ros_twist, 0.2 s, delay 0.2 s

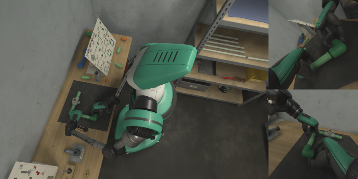R 363 86 22, 19 50 -84, 98 -8 17, 18, tips 15 24 124, 15 68 125, 6 45 62, -10 42 56, -22 42 51. L 478 111 24, 12 -23 -96, 0 97 -24, 11, tips 15 -29 124, 15 -64 125, 7 -45 62, -10 -43 56, -22 -42 50. Base. Camera 80 409 1305, 2 -43 -90, -98 -17 7

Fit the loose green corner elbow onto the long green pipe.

right_twist: {linear: {x: 0.019, y: 0.003, z: -0.002}, angular: {x: 0.00, y: 0.00, z: 0.00}}
right_gripper: {position: 0.002}
right_thumb: {thumb_x: 0.005, thumb_y: 0.000, thumb_z: -0.001}
right_index: {index_x: 0.000, index_y: 0.000, index_z: 0.000}
right_middle: {middle_x: 0.000, middle_y: 0.000, middle_z: 0.000}
right_ring: {ring_x: 0.000, ring_y: 0.000, ring_z: 0.000}
right_little: {little_x: 0.000, little_y: 0.000, little_z: 0.000}
left_twist: {linear: {x: 0.000, y: 0.000, z: 0.000}, angular: {x: 0.00, y: 0.00, z: 0.00}}
left_gripper: {position: 0.000}
left_thumb: {thumb_x: 0.000, thumb_y: 0.000, thumb_z: 0.000}
left_index: {index_x: 0.000, index_y: 0.000, index_z: 0.000}
left_middle: {middle_x: 0.000, middle_y: 0.000, middle_z: 0.000}
left_ring: {ring_x: 0.000, ring_y: 0.000, ring_z: 0.000}
left_little: {little_x: 0.000, little_y: 0.000, little_z: 0.000}
cmd_vel: {linear: {x: 0.000, y: 0.000}, angular: {z: 0.00}}
